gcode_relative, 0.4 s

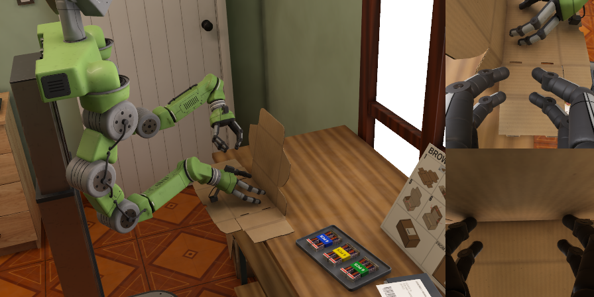R 519 -36 810, 85 5 -52, -6 100 0, 107, tips 18 -61 146, 18 62 147, -18 60 146, -18 -60 147. L 504 161 883, 4 -67 -74, -100 -6 0, 27, tips 18 22 147, 18 -21 146, -18 -26 146, -18 21 146. Base. Camera 39 -1624 1842, 21 86 -46, 96 -28 -8

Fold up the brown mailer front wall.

T1 G91 G1 X0.0 Y0.0 Z0.0 A0.0 B0.0 C0.0 S103.0
T1 M100 (index) 0.0 -1.0 -0.2
T2 G91 G1 X-1.3 Y-13.9 Z-10.1 A0.0 B0.0 C0.0 S25.5
T2 M100 (thumb) 0.0 -5.0 -1.4
T2 M100 (index) 0.0 6.8 -1.6
T2 M100 (middle) 0.0 5.5 -1.6
T2 M100 (ring) 0.0 -6.6 -1.6
